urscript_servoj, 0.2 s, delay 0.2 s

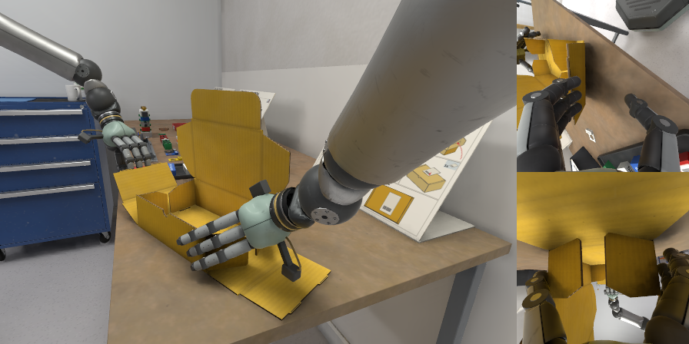R joints 59 61 -96 98 -25 24 -51, 470 -157 42, 8 80 -60, -100 9 -1, 126, tips 0 -90 136, 23 89 137, 0 86 139, -23 97 134. L joints 79 64 -109 98 -39 26 36, 477 229 71, -1 -66 -75, 1 75 -66, 65, tips 0 43 145, 23 -41 147, 0 -40 147, -23 -40 147. Torso joints 785. Base. Camera 148 -485 310, 73 62 -31, 65 -76 3
servoj([1.0216, 1.0703, -1.6777, 1.7087, -0.4397, 0.4233, -0.8963]) # right
rq_move(0) # right
set_thumb([0.000, -0.090, 0.136]) # right
set_index([0.023, 0.089, 0.137]) # right
set_middle([0.000, 0.086, 0.139]) # right
set_ring([-0.023, 0.097, 0.134]) # right
servoj([1.3758, 1.1128, -1.9074, 1.7129, -0.6729, 0.4522, 0.6280]) # left
rq_move(123) # left
set_thumb([0.000, 0.043, 0.145]) # left
set_index([0.023, -0.041, 0.147]) # left
set_middle([0.000, -0.040, 0.147]) # left
set_ring([-0.023, -0.040, 0.147]) # left
set_torso([0.785])
set_base([0.000, 0.000, 0.0000])

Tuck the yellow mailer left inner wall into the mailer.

servoj([1.0190, 1.0670, -1.6805, 1.7040, -0.4372, 0.4244, -0.9052]) # right
set_thumb([0.000, -0.088, 0.138]) # right
set_index([0.023, 0.088, 0.137]) # right
set_middle([-0.001, 0.085, 0.139]) # right
set_ring([-0.023, 0.094, 0.137]) # right
servoj([1.3591, 1.0689, -1.9030, 1.7585, -0.6231, 0.3943, 0.7018]) # left
rq_move(124) # left
set_thumb([0.000, 0.042, 0.145]) # left
set_index([0.023, -0.041, 0.146]) # left
set_base([0.000, 0.000, -0.0003])
